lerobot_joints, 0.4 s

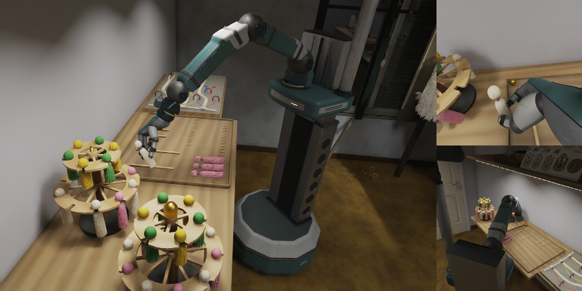R joints -4 57 72 17 79, 798 81 108, 32 61 -72, 51 -76 -42, 8, tips 16 31 124, 17 64 125, 6 45 63. Torso joints 708. Base. Camera 1049 901 658, -47 -72 -51, -85 52 6
{"j1.pos": -3.5, "j2.pos": 57.2, "j3.pos": 72.2, "j4.pos": 16.5, "j5.pos": 79.5, "grip.pos": 8, "thumb_x.pos": 16.0, "thumb_y.pos": 31.2, "thumb_z.pos": 123.5, "index_x.pos": 16.7, "index_y.pos": 63.9, "index_z.pos": 125.2, "middle_x.pos": 6.1, "middle_y.pos": 44.9, "middle_z.pos": 62.9, "t1.pos": 708.1, "forward.pos": 0.0, "left.pos": 0.0, "turn_left.pos": 0.0}

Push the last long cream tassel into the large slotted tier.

{"j1.pos": -5.3, "j2.pos": 68.6, "j3.pos": 61.0, "j4.pos": -2.1, "j5.pos": 70.2, "grip.pos": 0, "thumb_x.pos": 18.1, "thumb_y.pos": 50.9, "thumb_z.pos": 116.6, "index_x.pos": 19.2, "index_y.pos": 42.2, "index_z.pos": 117.3, "middle_x.pos": 6.0, "middle_y.pos": 44.9, "middle_z.pos": 62.9, "t1.pos": 708.1, "forward.pos": 0.0, "left.pos": 0.0, "turn_left.pos": 0.0}
